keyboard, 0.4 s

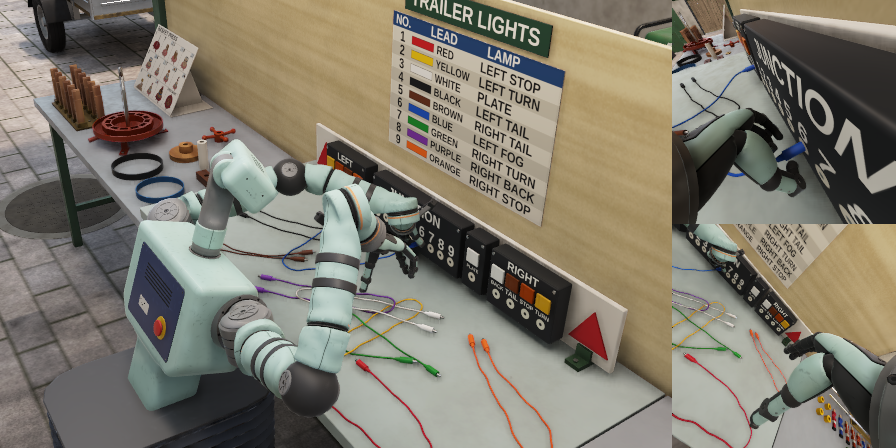R 92 777 1152, 0 100 0, 84 0 54, 81, tips 13 -10 103, 18 89 104, 3 90 105. L 210 1054 1733, 51 85 15, 52 -17 -83, 22, tips 14 -15 90, 14 -64 92, 5 -36 64. Base. Camera 1918, 0 50 87, 100 0 0

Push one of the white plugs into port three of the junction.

R> a1 L> a21 r35 s52 i2 e13 j1 x1 middle 0 0 -2
